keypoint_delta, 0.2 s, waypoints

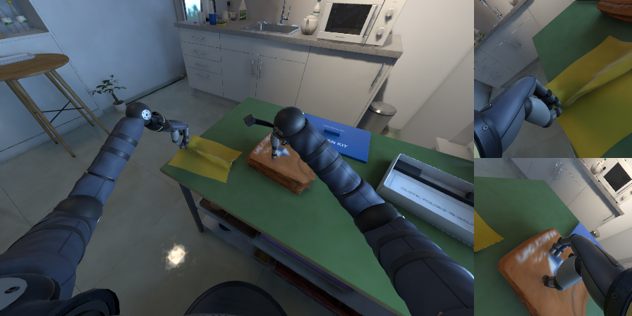R 139 430 458, 0 100 2, 26 -2 97, 51, tips 14 14 124, 23 80 125, 6 80 125, -10 40 66, -21 39 60. L -223 480 542, 7 100 -2, -55 2 -84, 0, tips 18 -33 123, 23 -46 124, 5 -41 122, -10 -42 56, -22 -42 51. Base. Camera 502, 0 72 69, 100 0 0

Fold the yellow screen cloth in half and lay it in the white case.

R500504500503501506501501497t499503500i500500500m500500500r500500499l500500500 L494501503500500500500500500t501471487i494514492m499509494r500500500l501501501 B500500500
